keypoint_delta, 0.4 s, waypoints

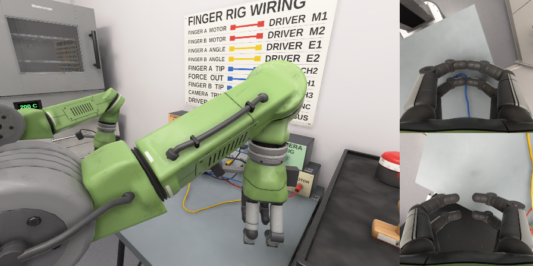R 109 290 296, 0 100 0, 14 0 99, 20, tips 18 -18 130, 18 18 131, -18 18 131, -18 -18 131. L -360 365 650, -23 97 -12, -43 1 90, 0, tips 18 6 130, 18 -4 131, -18 -7 131, -18 7 131. Base. Camera 370, 0 32 95, 100 -1 0

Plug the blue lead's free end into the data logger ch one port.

R500500500499500495501500504i500500500m500500500r500500500 L500500500491500518509500481t500512501i500486500m500487499r500513499 B500500500
